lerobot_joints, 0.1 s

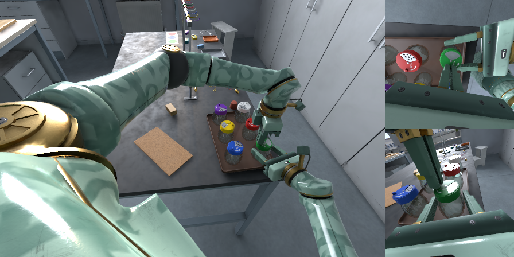R joints 44 -14 -36 38 -99 40 -99, 566 186 56, 34 90 -28, 93 -36 0, 62. L joints 85 32 -93 75 -123 94 -32, 555 204 103, -2 -3 -100, -73 -69 4, 4. Torso joints 347. Camera 116 59 583, 46 51 -73, 74 -67 0
{"right_j1.pos": 44.3, "right_j2.pos": -14.2, "right_j3.pos": -35.5, "right_j4.pos": 38.4, "right_j5.pos": -98.9, "right_j6.pos": 39.7, "right_j7.pos": -98.9, "right_grip.pos": 56, "left_j1.pos": 85.3, "left_j2.pos": 32.2, "left_j3.pos": -93.3, "left_j4.pos": 74.9, "left_j5.pos": -122.9, "left_j6.pos": 93.7, "left_j7.pos": -31.5, "left_grip.pos": 4, "t1.pos": 346.9}

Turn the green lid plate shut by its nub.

{"right_j1.pos": 44.6, "right_j2.pos": -14.3, "right_j3.pos": -35.4, "right_j4.pos": 37.7, "right_j5.pos": -98.5, "right_j6.pos": 40.5, "right_j7.pos": -99.9, "right_grip.pos": 74, "left_j1.pos": 85.4, "left_j2.pos": 32.4, "left_j3.pos": -93.3, "left_j4.pos": 75.0, "left_j5.pos": -122.8, "left_j6.pos": 93.8, "left_j7.pos": -32.1, "left_grip.pos": 14, "t1.pos": 346.9}
